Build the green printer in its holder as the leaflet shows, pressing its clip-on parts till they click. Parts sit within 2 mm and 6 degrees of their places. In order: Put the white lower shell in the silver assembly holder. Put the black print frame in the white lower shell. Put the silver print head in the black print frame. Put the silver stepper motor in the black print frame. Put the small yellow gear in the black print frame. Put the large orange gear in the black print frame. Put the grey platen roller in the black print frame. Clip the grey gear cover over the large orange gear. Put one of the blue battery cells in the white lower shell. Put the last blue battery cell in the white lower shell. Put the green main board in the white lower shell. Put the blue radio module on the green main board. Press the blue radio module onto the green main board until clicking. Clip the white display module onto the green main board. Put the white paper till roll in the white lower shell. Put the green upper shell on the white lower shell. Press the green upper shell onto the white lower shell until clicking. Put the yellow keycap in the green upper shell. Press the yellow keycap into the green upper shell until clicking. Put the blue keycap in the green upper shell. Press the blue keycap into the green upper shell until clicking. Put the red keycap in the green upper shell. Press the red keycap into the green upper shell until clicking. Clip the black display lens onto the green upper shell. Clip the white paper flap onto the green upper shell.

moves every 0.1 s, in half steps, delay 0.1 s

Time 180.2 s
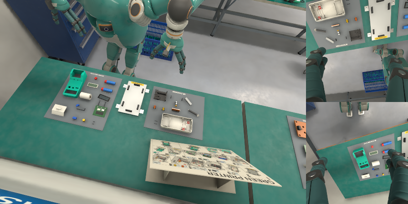C562 R415620406500600500591500458126t500425646i512574647m488574647e349577441 L529623363501600500409501542126t500575645i512426647m488426647e559578429

hold
E490508
E464528
E432553
E405575
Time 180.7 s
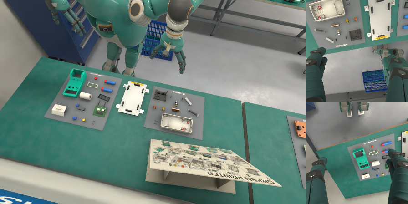C562 R415620406500600500591500458126t500425646i512574647m488574647e349577441 L529623363501600500409501542126t500575645i512426647m488426647e559578429

E395582
E405574
E434551
hold
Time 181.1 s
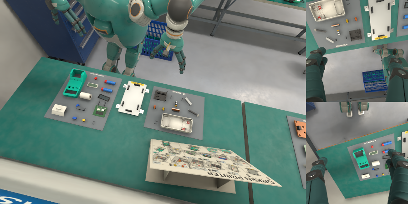C562 R414620406500600500591500458126t500425646i512574647m488574647e349577441 L529623363501600500409501542126t500575645i512426647m488426647e559578429

hold
hold
hold
hold
hold
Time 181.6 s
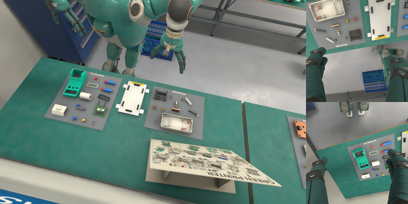C562 R415620406500600500591500458126t500425646i512574647m488574647e349577441 L529623363501600500409501542126t500575645i512426647m488426647e559578429

hold
R500492500e499512489 L500492500e501492502
R501474502498500501500e501520478 L501474502498500501500e503476505
R501456502e505510478 L502458504e505462506
R501448502498500501500e510498484 L502448504498500501500e505458502
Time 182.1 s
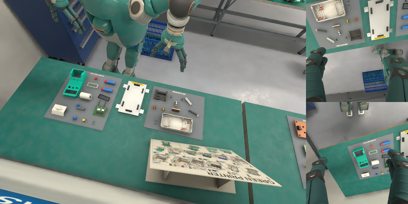C562 R415616407499600499591500458126t500425646i512574647m488574647e349579439 L529619363500600499409501542126t500575645i512426647m488426647e560576430

R501448502e513492490 L501446502e505460497
R500458500e513490494 L500458500e508464494
R499470498e511490499 L499470498e511468490
R497486495502502499500e507500501 L497486495502500499500e511476486
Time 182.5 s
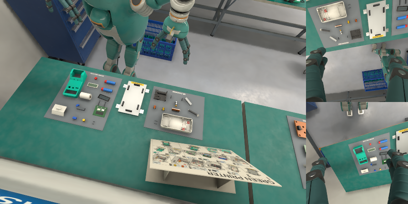C562 R415605407499600499591500458126t500425646i512574647m488574647e352577436 L529608363500600499409500542126t500575645i512426647m488426647e561567430

R497504495e505516496 L497502495504500498500e505490487
R498508496502500499500e501518493 L498508496
hold
R501494502
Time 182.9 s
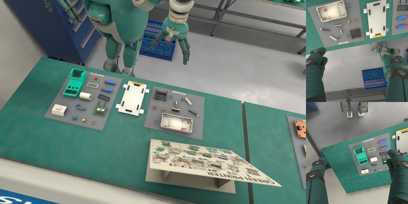C562 R414606406500600501590500457126t500425646i512574647m488574647e353579436 L529608362501600501409500542126t500575645i512426647m488426647e562564427

hold
hold
B501503502
B502508504
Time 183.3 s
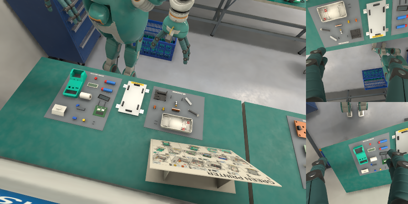C562 R415605406500600500591500457126t500425646i512574647m488574647e353579436 L529608363501600500409501542126t500575645i512426647m488426647e562564427

B503513507
B504517509
B504521511
B505525513
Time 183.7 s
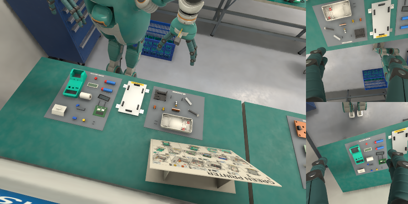C562 R422605402500600500591500460126t500425646i512574647m488574647e358579430 L537608361501600500408501540126t500575645i512426647m488426647e567564426

B506528515
B507531516
B507533517
B507534518
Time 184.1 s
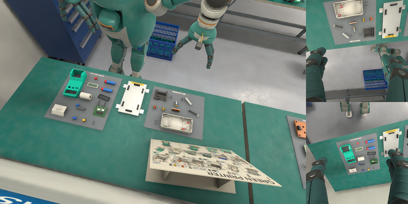C562 R436605392500600500593500464126t500425646i512574647m488574647e371579419 L553608357501600500407501536126t500575645i512426647m488426647e580564424

B508536519
B508537519
B508537519
B508536519
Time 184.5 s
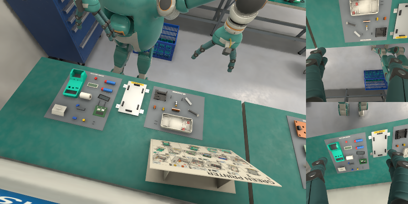C562 R455605382500600500595500469126t500425646i512574647m488574647e388579405 L574608353501600500405501530126t500575645i512426647m488426647e597564422

B507535519
B507533518
B507531516
B506529515
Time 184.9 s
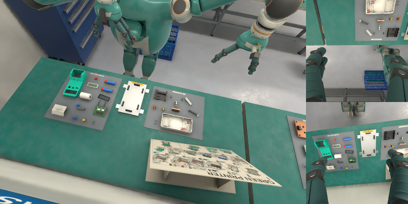C562 R474605373500600500597500475126t500425646i512574647m488574647e406579391 L595608351501600500403500525126t500575645i512426647m488426647e614564421

B505526514
B505522512
B504518509
B503514507
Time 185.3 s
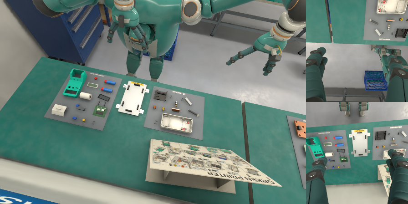C562 R488605367500600500598500479126t500425646i512574647m488574647e420579382 L609608350500600500402500521126t500575645i512426647m488426647e626564421

B502509505
B501504503
hold
hold
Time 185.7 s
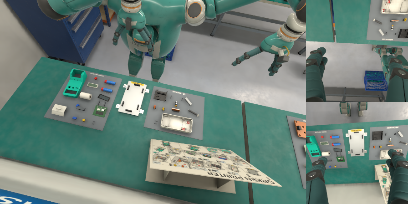C562 R493605365500600500598500480126t500425646i512574647m488574647e425579379 L614608350500600500402500520126t500575645i512426647m488426647e631564421

hold
hold
hold
hold
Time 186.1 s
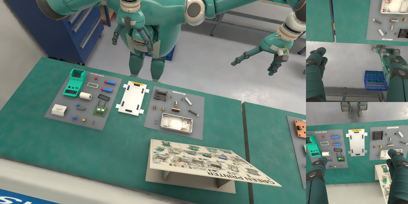C562 R492605366500600500598500480126t500425646i512574647m488574647e425579379 L613608350501600500402501520126t500575645i512426647m488426647e631564421

R500502500
R504504497499500496500
R507506494501500494500
R509506494501500494500e494502501
R511510494500500492500e491498504
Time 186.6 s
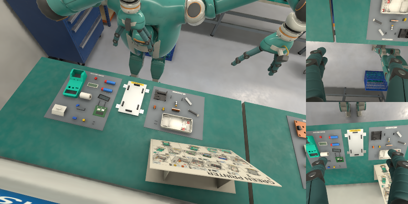C562 R493606365502600500598498480126t500425646i512574647m488574647e425580379 L613608350501600500402501520126t500575645i512426647m488426647e631564421

R513512491500500488500e488504502
R514514489499500486500e482506504
R518514486501500484500e482506504
R519512484500500482500e482508504
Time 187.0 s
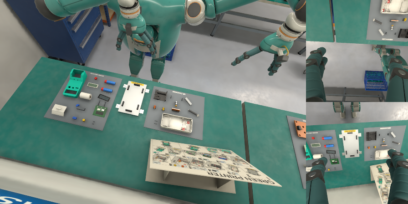C562 R496608363510599500597490480126t500425646i512574647m488574647e422581380 L613608350501600500402501520126t500575645i512426647m488426647e631564421

R521516481498502480500e478512504
R522518479498502478500e478514504
R522516477497502476500e476514505
R521516473497502474500e473512508
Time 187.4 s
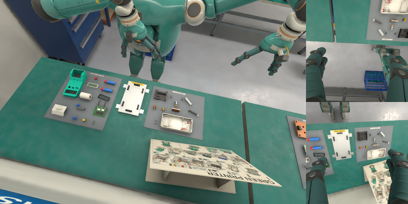C562 R501612359526597499595475479126t500425646i512574647m488574647e419583380 L613607350501600500402501520126t500575645i512426647m488426647e631564421

R521516471494502473500e473516508
R522512469494502471500e471514510
R520512467494504469500e469518510
R517510462492506469500e469518510
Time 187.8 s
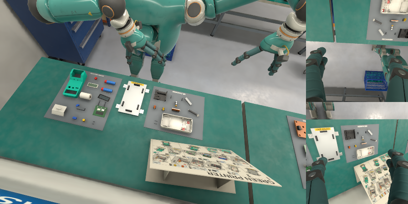C562 R507615352545589496587455479126t500425646i512574647m488574647e413586382 L613607350501600500402501520126t500575645i512426647m488426647e631564421

R514510458490506469500e470518512
R510508457487506468500e466518515
R505502456485508466500e465516517
R501504453485510466500e465520517
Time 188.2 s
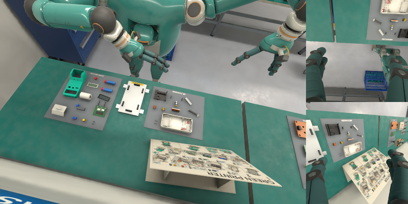C562 R510616343565575486572434480126t500425646i512574647m488574647e406589385 L613607350501600500402501520126t500575645i512426647m488426647e631564421

R494496450483510467500e465518519
R486498450481512467500e464518522
R479496449479514466500e466518521
R469494447475516466500e466520523
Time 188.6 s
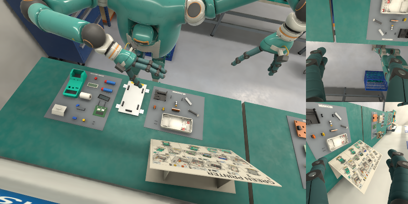C562 R509616332579554472552416485126t500425646i512574647m488574647e399593389 L613608350501600500402501520126t500575645i512426647m488426647e631564421

R456490444471518469500e466520525
R439488441464522475500e463520530
R417488435453526481500e460526535
R395482436438526488500e459530539
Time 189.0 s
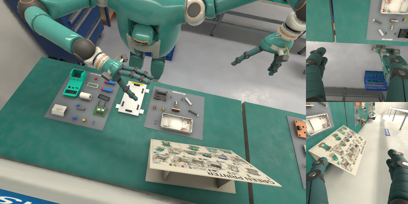C562 R499613318583526452530405500126t500425646i512574647m488574647e391598394 L613608350501600500402501520126t500575645i512426647m488426647e631564421

R378478443426526499500e458530543
R374474460416526511500e462528544
R391466484413522522500e469520539
R428458507416512527500e477512529
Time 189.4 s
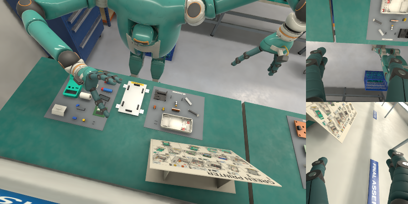C562 R474608306572492431533417544126t500425646i512574647m488574647e382604404 L613608350501600500402500520126t500575645i512426647m488426647e631564421

R471456526422500530500
R504450540425492534500
R526458548432486536500
R537468552436480537500
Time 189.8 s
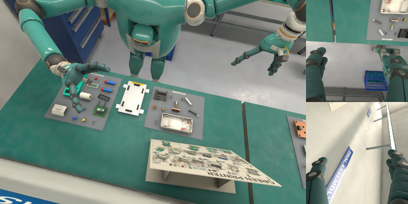C562 R465598311576469442548467581126t500425646i512574647m488574647e379604408 L613608350501600500402501520126t500575645i512426647m488426647e631564421

R540482555441478539500
R538498558443476540500e507480493
R530512559445474542500e507482493
R524524556448472543500e509478492
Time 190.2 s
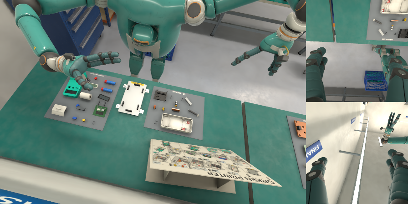C562 R474594324592474470536521591126t500425646i512574647m488574647e381599406 L613608350501600500402501520126t500575645i512426647m488426647e631564421

R516536550452472544500e509476494
R509546543456474546500e509478492
R498554539459474547500e507478494
R486560531461474549500e507478494
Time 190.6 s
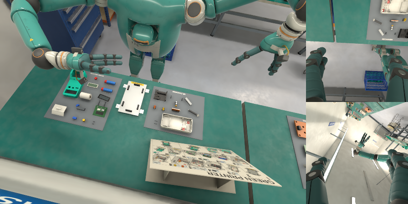C562 R478601336600500496503560580126t500425646i512574647m488574647e382595405 L613608350501600500402501520126t500575645i512426647m488426647e631564421

R477558525465474548500e509476494
R467562517471476549500e509478494
R459556510473478548500e508474498
R452556504475480548500e507480496
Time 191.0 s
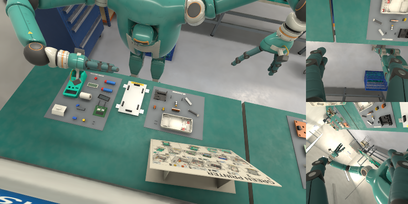C562 R472615342592537510465573558126t500425646i512574647m488574647e384590404 L613607350501600500402501520126t500575645i512426647m488426647e631564421

R445548499477482548500e506482499
R438544494481484547500
R435536491482486544500
R434532489484488544500
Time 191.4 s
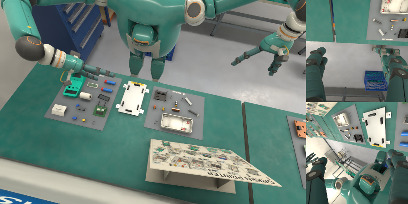C562 R459627342571569512433563538126t500425646i512574647m488574647e385585404 L613607350501600500402501520126t500575645i512426647m488426647e631564421

R432524487486490542500e505488497
R432516485490492539500
R434510485491494537500
R438504486491494535500
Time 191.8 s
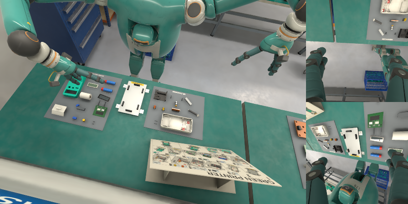C562 R444634340546589509413542527126t500425646i512574647m488574647e386582404 L613608350501600500402501520126t500575645i512426647m488426647e631564421

R442502487492496532500
R447498488494498530500e504492499
R451494490493498528500e502496500
R455494491495498524500
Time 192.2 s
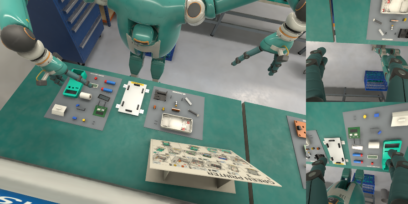C562 R430634337522597504405521522126t500425646i512574647m488574647e387579404 L613608350501600500402501520126t500575645i512426647m488426647e631564421

R462492492496498519500
R466494495497500517500
R473492495497500515500
R479494496498500511500
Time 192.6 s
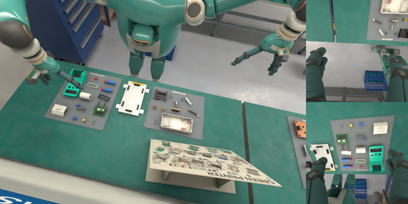C562 R420632335507600501402506521126t500425646i512574647m488574647e388578404 L613608350501600500402501520126t500575645i512426647m488426647e631564421

R487496497500500508500
R493498497
hold
hold
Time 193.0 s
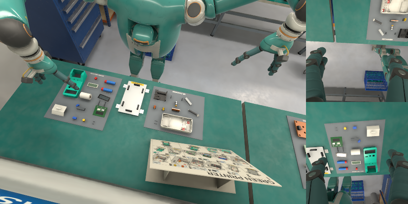C562 R417631334500600500402500521126t500425646i512574647m488574647e388577404 L613608350501600500402501520126t500575645i512426647m488426647e631564421

hold
L500502498
L498510492500498502500
L495522485501496506500e511522483
L489536476500494510500e517536474
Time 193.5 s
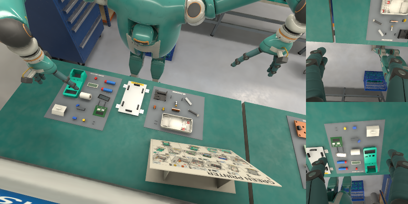C562 R417631334500600500402500521126t500425646i512574647m488574647e388577404 L613609349500600501402499519126t500575645i512426647m488426647e631565420

L481546467500494512500e517544464
L469554459502494512500e512548451
L456560452504494511500e508552439
L440562447504494509500
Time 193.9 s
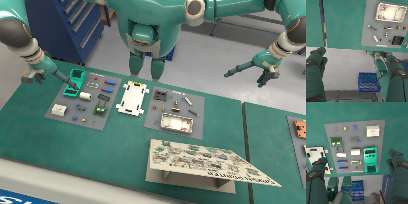C562 R417632334500600501402500521126t500425646i512574647m488574647e388577404 L607620341491600502401490514126t500575645i512426647m488426647e634574412

L423562442504496509500
L409560443505500505500e476546413
L397550445504502501500e463536410
R498500500498500500500 L388540449502504498500e455524409
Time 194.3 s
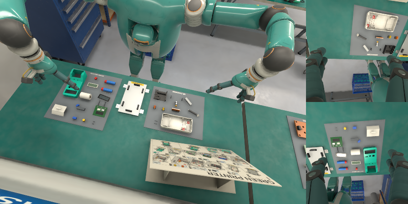C562 R417632334500600501402500521126t500425646i512574647m488574647e388577404 L589633329486599506402485512126t500575645i512426647m488426647e632586394

L387534456499504494500e444512415
L388524464496504493500e437506421
L396520472496506491500e437498433
L405512476494506489500e437492443
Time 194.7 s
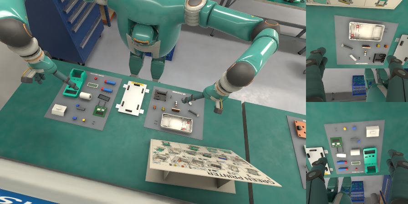C562 R417632334500600500402500521126t500425646i512574647m488574647e388577404 L565640320491599506402490515126t500575645i512426647m488426647e619589375

L419506484494504489500e442486455
L436502488494504491500e452488467
L454502493494504493500e465488479
L473500495495502497500
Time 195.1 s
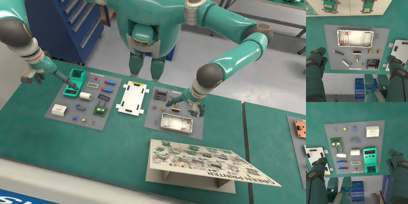C562 R417632334500600500402500521126t500425646i512574647m488574647e388577404 L548642316499600502402499519126t500575645i512426647m488426647e606587365

L487498498
L498502500500500500500
hold
hold
L500502500500496500500t500499500i500501500m500501500
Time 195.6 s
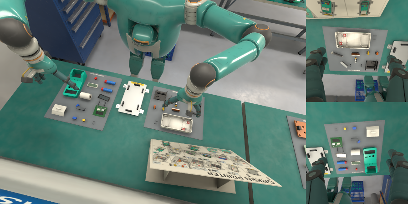C562 R417632334500600500402500521126t500425646i512574647m488574647e388577404 L546642316500600500402500520126t500575645i512426647m488426647e603586363

L504520499500474500500t500491500i500509500m500509500
L506540501500448500500t500488500i500512500m500512500
L508550500500434500500t500489500i500511500m500511500
L508554498500428500500t500492500i500510500m500510500
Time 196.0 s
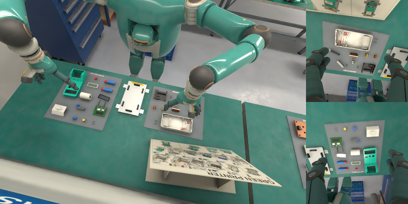C562 R417632334500600500402500521126t500425646i512574647m488574647e388577404 L546646316500600500400500499116t500567646i512434647m488434647e604587363

L508556498500424500500t500493500i500504500m500504500
L508556500500424500500i500504500m500504500e504514499
L508556500500426500500t500503500e502512500
L508556500500424500500t500503500
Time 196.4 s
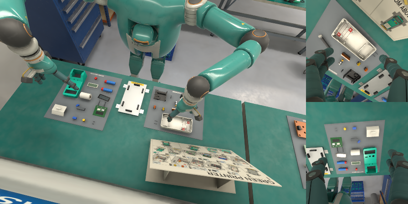C562 R417632334500600500402500521126t500425646i512574647m488574647e388577404 L548658315500600500416500446098t500558646i512442647m488442647e605591363

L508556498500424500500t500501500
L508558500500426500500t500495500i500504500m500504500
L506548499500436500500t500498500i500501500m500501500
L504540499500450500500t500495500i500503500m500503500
